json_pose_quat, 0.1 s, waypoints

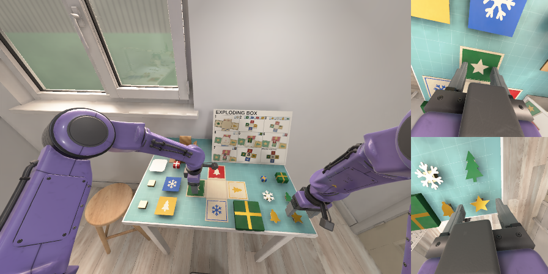R 390 -348 46, 0 0 -100, 1 -100 0, 72. L 493 80 23, 0 0 -100, 100 1 0, 54. Base. Camera 136 6 625, 77 6 -64, 7 -100 0
{"right": {"position": [0.390, -0.348, 0.046], "rotation": [0.001, -1.000, -0.004, 0.002], "gripper": 0.072}, "left": {"position": [0.493, 0.080, 0.023], "rotation": [0.001, -0.704, -0.711, 0.000], "gripper": 0.054}, "base": [0.000, 0.000, 0.000]}

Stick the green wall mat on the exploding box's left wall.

{"right": {"position": [0.389, -0.348, 0.047], "rotation": [0.000, -1.000, 0.000, 0.000]}, "left": {"position": [0.494, 0.098, 0.052], "rotation": [-0.001, -0.704, -0.710, 0.000]}}
